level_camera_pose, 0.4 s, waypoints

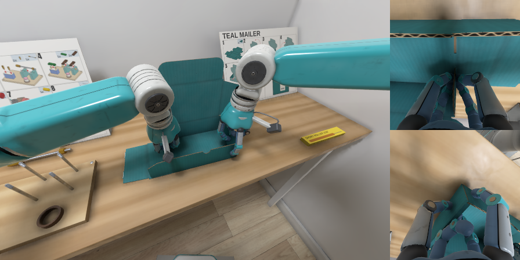R 103 309 288, -8 100 4, -99 -7 -8, 2, tips 0 -14 121, 47 0 123, 0 1 117, 18 0 74. L -82 326 285, -1 97 26, -48 22 -85, 1, tips 0 8 120, 6 0 123, 0 -6 123, -9 0 123. Base. Head 1 43. Camera 1168, 0 68 73, 100 0 0
R526577322492600504401493492002t500500500i500500500m500500500r500500500 L479582321499597526452522415001t500500500i500500500m500500500r500500500 B500500500 E500500

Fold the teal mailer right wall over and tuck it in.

R526578322491600503401492493000t500510496i489500499m500490492r500500506 L479582321499597526452522415000t501493495i481502488m500516490r511502494
